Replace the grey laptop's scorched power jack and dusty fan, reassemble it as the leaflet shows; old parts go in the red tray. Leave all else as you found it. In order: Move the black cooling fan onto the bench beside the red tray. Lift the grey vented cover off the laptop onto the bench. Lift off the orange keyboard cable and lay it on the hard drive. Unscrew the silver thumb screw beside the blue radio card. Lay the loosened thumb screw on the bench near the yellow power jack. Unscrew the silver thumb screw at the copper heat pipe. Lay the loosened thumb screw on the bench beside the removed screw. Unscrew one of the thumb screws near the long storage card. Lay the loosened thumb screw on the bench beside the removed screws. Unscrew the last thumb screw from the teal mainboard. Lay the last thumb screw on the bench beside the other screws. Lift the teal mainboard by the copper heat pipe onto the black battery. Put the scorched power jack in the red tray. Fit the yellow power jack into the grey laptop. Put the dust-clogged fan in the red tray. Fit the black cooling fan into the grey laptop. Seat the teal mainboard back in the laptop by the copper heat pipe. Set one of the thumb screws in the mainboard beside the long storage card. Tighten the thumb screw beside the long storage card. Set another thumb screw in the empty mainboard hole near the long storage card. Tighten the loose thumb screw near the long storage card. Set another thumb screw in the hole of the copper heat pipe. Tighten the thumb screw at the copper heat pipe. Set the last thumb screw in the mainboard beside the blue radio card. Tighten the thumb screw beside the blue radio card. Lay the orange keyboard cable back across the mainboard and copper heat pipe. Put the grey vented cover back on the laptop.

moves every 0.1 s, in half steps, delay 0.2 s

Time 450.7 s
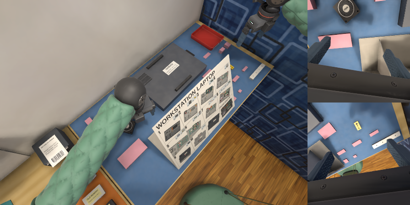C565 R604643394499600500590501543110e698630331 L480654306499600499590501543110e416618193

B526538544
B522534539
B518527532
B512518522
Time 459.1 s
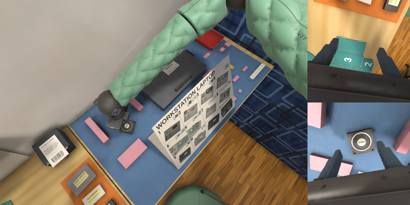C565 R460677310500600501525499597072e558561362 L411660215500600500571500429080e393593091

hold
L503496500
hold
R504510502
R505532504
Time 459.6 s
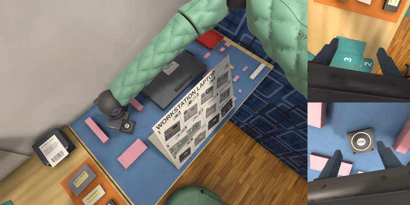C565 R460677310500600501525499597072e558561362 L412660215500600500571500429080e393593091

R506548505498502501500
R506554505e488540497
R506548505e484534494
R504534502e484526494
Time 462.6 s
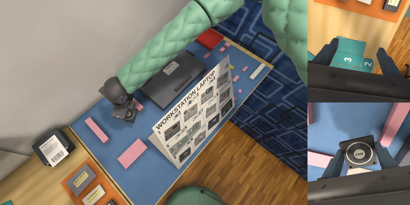C565 R466671319500600500527500596062e569557365 L412660215500600500571500429080e393593091

R564498589500510500500e569502507
R564498589500510500500e571506506
R564496589500512500500e571508503
R564496589500512500500e564506501
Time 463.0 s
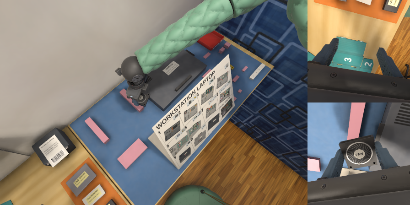C565 R481670341500600500537500593062e587556367 L412660215500600500571500429080e393593090

R564500589502510499500e556508499
R563496588502510499500e555506498
R565500591500512500500e554506496
R564498589500512500500
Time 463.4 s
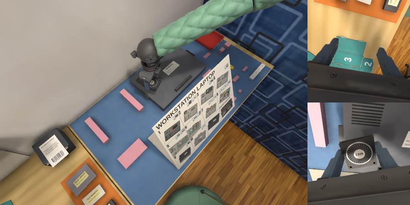C565 R492670358500600500543500590062e605556368 L412659215500600500571500429080e393593090

R565496591502510499500
R564498589500510500500e538510495
R563496588501512502500e531508495
R564496589503512500500e528506495
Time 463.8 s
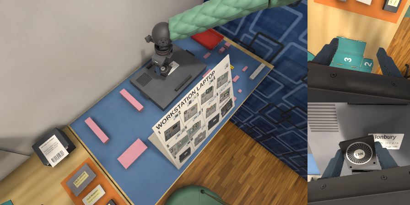C565 R506670378500600500551500586062e619558367 L412659215500600500571500429080e393593090

R564498589502512499500e524510495
R561496589500510500500e519512496
R563496588500510500500e515512497
R563498588500512500500e504510499
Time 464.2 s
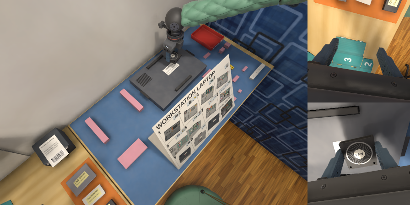C565 R521670400500600499559501581062e628559365 L412659215500600500571500429080e393593090

R564496589502512499500e500508500
R562496586502510499500e494510502
R563498588502512499500e494516502
R557502583501514502500e485518506
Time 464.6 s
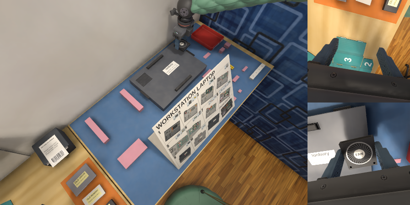C565 R534671420500600499565501576062e634560364 L412659215500600500571500429080e393594090

R545518563501510502500e476516507
R534532544
R518544522
R507550510502500499500
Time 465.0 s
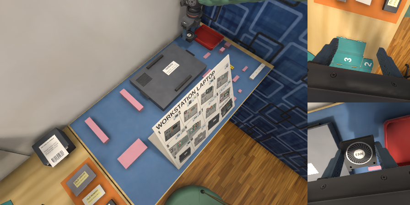C565 R544673436499600499571501570062e634563364 L412659215500600500571500429080e393593090

R504558502
R502556499e458532510
R500544497e460522509
R499528496e467516506
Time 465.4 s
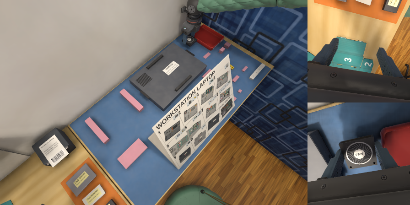C565 R547686440500600499571501570062e630569365 L412659215500600500571500429080e393593090

Re476512505
R502500496
hold
hold
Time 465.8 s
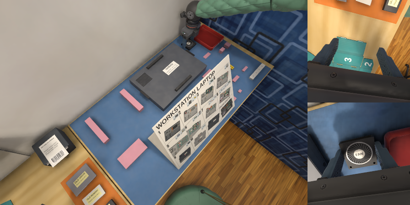C565 R547692440500600500571500570062e627571365 L412659215500600500571500429080e393592090

hold
hold
R498494497
R497494495
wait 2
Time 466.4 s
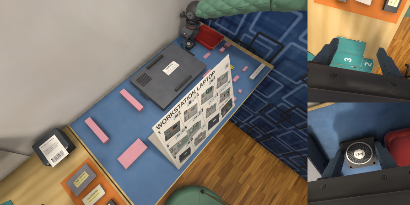C565 R547692440500600500571500570062e627571365 L412659215500600500571500429080e393593090

R500494497
hold
R500494497500500500510 L508500511
L527502547
L544502579
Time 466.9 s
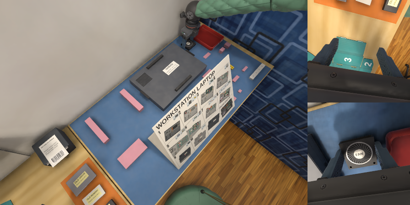C565 R546692439500600500571500570062e627571365 L412659215500600500571500429080e393593090

L552502593
L552504590
R500492497 L553504588
R502482496 L551502584
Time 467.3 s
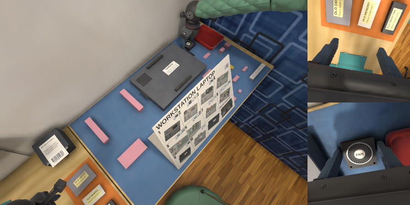C565 R546692439500600499571501570072e627571365 L421660233500600500571500429080e389602108

R502466496 L553500588e494540622
R502448496 L550502587e498534622
R499426496 L550502587500498500500e505534617
R500414493500502500507 L550502587e512530617
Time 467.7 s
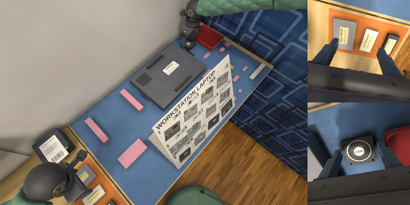C565 R547688439500600500571501570072e629570365 L432662253500600500571500429080e386611132

R502416482500506500500 L551504589
R501434474500516500500 L550504587
R501458474500536500500 L551502589
R501480477499550498500 L550500587
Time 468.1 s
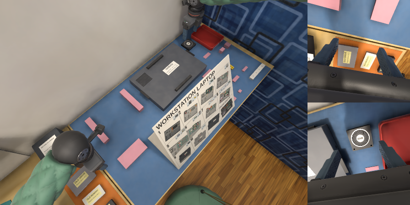C565 R546671437499600500574501568079e636563363 L443663273500600499571499430080e388618157

R501488477499554498500e494510502 L550502590
R501490477500554500500 L548502588e536510605
R502492472500556500500 L552502586
R500490468500556500500 L553500588
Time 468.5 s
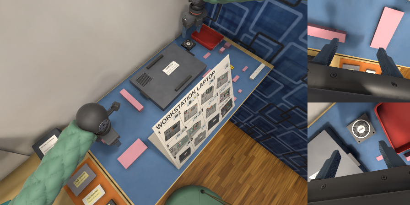C565 R547668433500600500593500537079e640562362 L453664293500600499571499430080e394622180

R503496466500556500500 L552504586502498499500
R502494469500554500500 L547500587
R502496469500556500500 L548502588
R501496467500556500500 L551502589
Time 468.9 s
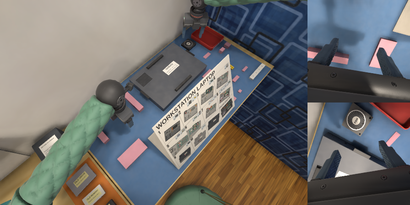C565 R547667427500600500600500495079e644562360 L464665314500600499572499430080e402623201

R502496469500554500500 L550502587
R502496472500554500500 L550502587
R501496477500556500500e486500505 L550502587e570486590
R499504478500548500500e483502507 L545508576
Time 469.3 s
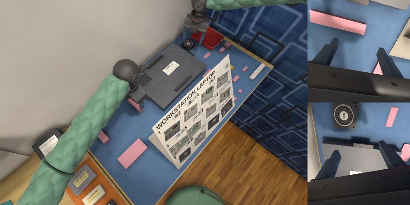C565 R548667421500600501589500455079e648562359 L475666334500600499572499430080e414623220

R499520478500530500500e477504509 L529524551
R502528479500514500500e475508510 L515532524
R500514486e477508509 L505520507
Re483508507
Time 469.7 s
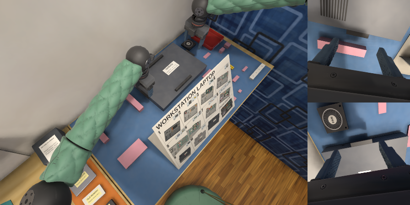C565 R548671417500600500572500431079e649562359 L483670349500600499572499430080e426621235

hold
hold
hold
hold
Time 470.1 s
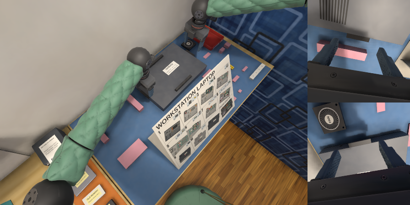C565 R548672416500600501572500430079e649563359 L483672349500600500572500430080e427622235

hold
L497496495
L497496492
L498496494
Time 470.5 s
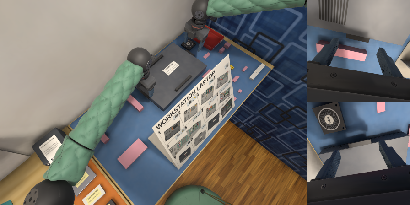C565 R548672416500600501572500430079e649563359 L483672349500600500572500430080e427623235

hold
hold
R500516497 L500516497
R498534497 L498536497
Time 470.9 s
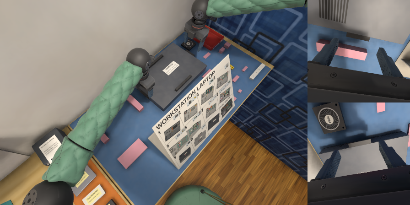C565 R548672416500600501572500430079e649563359 L483672349500600500572500430080e426623235

R497542495 L495544496
R497538495 L496540498
R499528496500500500500 L498530497
R500518497 L499520496
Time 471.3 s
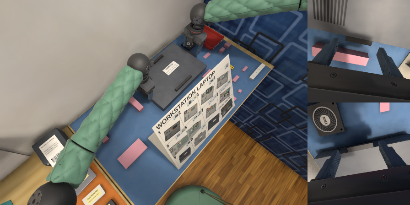C565 R547680416500600500572500430079e646565360 L482680349500600500572500430080e428626234

R500514497e469504512 L500514497
R499512496e467506512 L502512496
R498504497 L500506497
hold
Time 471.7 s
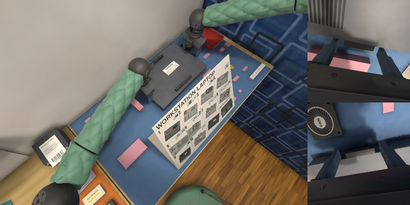C565 R547685416500600500572500430079e644566361 L482685349500600500572500430080e429628233

hold
R502496496500500500468 L500496497500500500467
hold
hold
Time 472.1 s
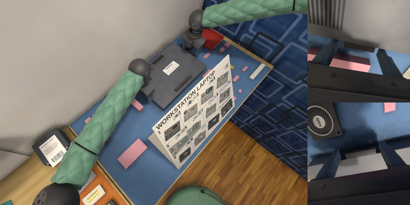C565 R547686416500600500572500430079e643566361 L482686349500600500572500430080e429629233

hold
hold
hold
hold
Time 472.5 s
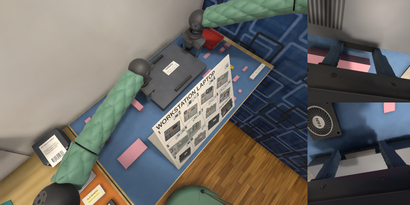C565 R547686416500600500572500430073e643566361 L482686349500600500572500430059e429629233

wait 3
R511494505 L508498504
R523494508500502500500e500518500 L518498512501502502500e522500516
R534494513500504500500e511526495 L526498519e530494532
R537496513 L530498521503504500500
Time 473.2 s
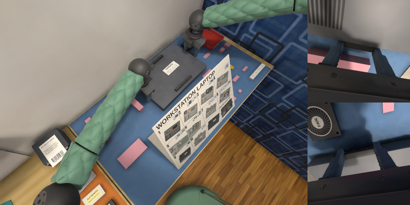C565 R547686416500600500572500430059e643567361 L482686349500600499572500430059e429629234

R530498511 L523498515
R515498504502502499500 L513496505
R507488500 L506488501502500499500
R507478500 L506480498
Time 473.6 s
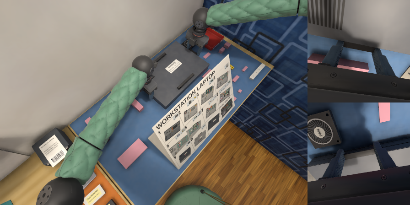C565 R551686418499600499571500429059e648569359 L485686352499600499571500429059e433627237

R507478500 L506480498
hold
L499494496
hold
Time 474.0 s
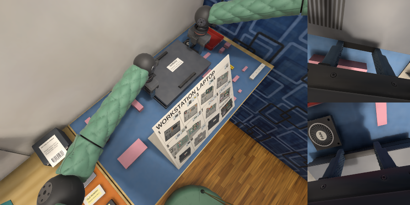C565 R554684418499600499570500429059e650569358 L487684353499600499570500429059e433627238

hold
hold
R500496497
R500496497
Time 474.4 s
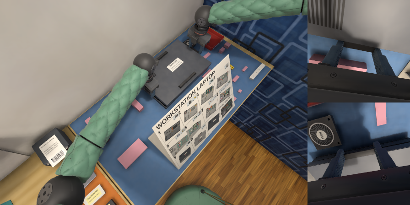C565 R554683418500600500570500429059e650568358 L487683353500600500570500429059e432627238

hold
hold
R498494497
hold
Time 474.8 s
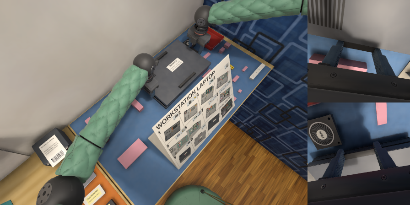C565 R553683418500600500570500429059e650569358 L487683353500600500570500429059e432627238

R499488498 L500490497
R500478497 L500480497
R493462487 L493462490
R480444475 L478444476
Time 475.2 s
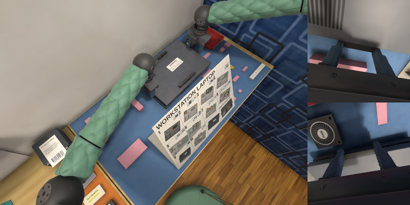C565 R553682418500600500571500429059e650568358 L486683353500600500570500429059e432627238

R457448457 L459448456
R436472435e457494519 L437472437
R421490424e443496524 L422490425
R420494422 L421496424
